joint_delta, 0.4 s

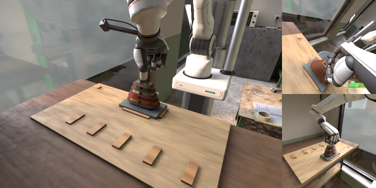R joints 3 29 81 -63 132 109, 547 -97 128, 0 0 -100, -94 -35 0, 2, tips 20 48 155, 26 80 157, 9 62 98, -14 58 87, -30 57 79. Torso joints 459. Base. Camera 1054 183 380, -77 -44 -47, -51 86 1

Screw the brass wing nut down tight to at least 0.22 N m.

R501500499501501501518t505490502i498514499m500500505r500497505l500499505 B500500500
